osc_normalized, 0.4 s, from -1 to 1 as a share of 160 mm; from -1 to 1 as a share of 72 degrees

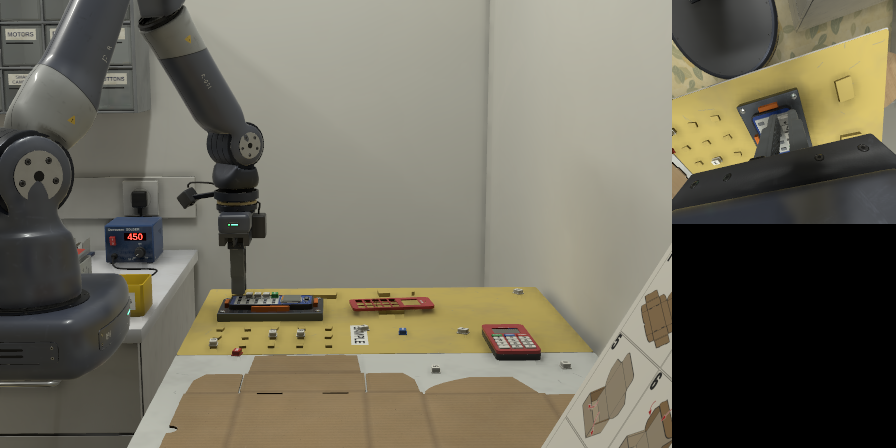R 320 238 44, 0 0 -100, 0 100 0, 14. Base. Camera 467 -1240 393, 1 99 -17, 100 -1 -1

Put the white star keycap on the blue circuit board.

[0.003, 0.003, -0.034, 0.000, 0.000, 0.000, 0.81, 0.000, 0.000, 0.000]
